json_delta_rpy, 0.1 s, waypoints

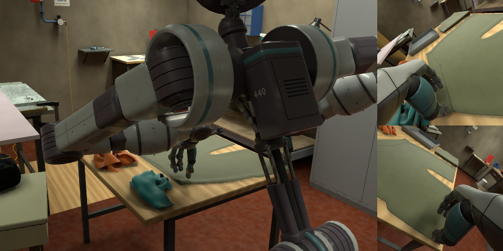R 349 -493 772, 0 0 -100, 100 0 0, 45, tips 21 25 153, 30 91 155, 6 91 154. L 463 -77 768, 0 -1 -100, -100 1 0, 45, tips 21 -25 153, 30 -90 155, 6 -91 154. Base. Camera -604 647 1372, 78 -54 -31, -56 -83 3

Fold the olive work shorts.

{"right": {"position": {"x": 1.9, "y": 0.2, "z": -15.3}, "rotation": {"roll": -0.1, "pitch": 0.2, "yaw": 0.0}, "thumb": {"thumb_x": 0.2, "thumb_y": 0.7, "thumb_z": 0.2}, "index": {"index_x": 0.0, "index_y": -0.1, "index_z": -0.4}, "middle": {"middle_x": 0.0, "middle_y": -0.5, "middle_z": 0.1}}, "left": {"position": {"x": 1.7, "y": 0.2, "z": -15.5}, "rotation": {"roll": 0.4, "pitch": 0.1, "yaw": 0.3}, "grip": 0.37, "thumb": {"thumb_x": 0.1, "thumb_y": 0.3, "thumb_z": 0.1}, "index": {"index_x": 0.0, "index_y": -0.1, "index_z": -0.4}, "middle": {"middle_x": 0.0, "middle_y": 0.3, "middle_z": 0.1}}}
